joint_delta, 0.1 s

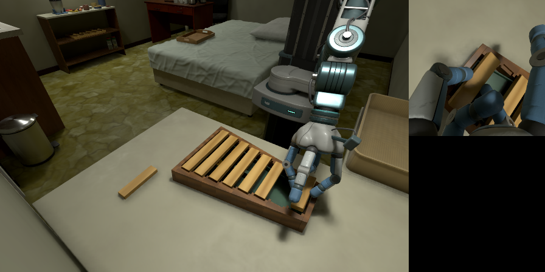R joints -88 79 23 107 -5 20 102, 561 279 75, 48 17 -86, 6 -99 -16, 23, tips 0 -22 159, 107 0 151, 0 21 159, 23 0 98. Torso joints 499. Base. Camera 973 308 507, -59 -51 -63, -64 76 -1

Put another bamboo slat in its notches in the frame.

R504494504496500510502485t500507497i499500500m500491496r500500500 B500500500
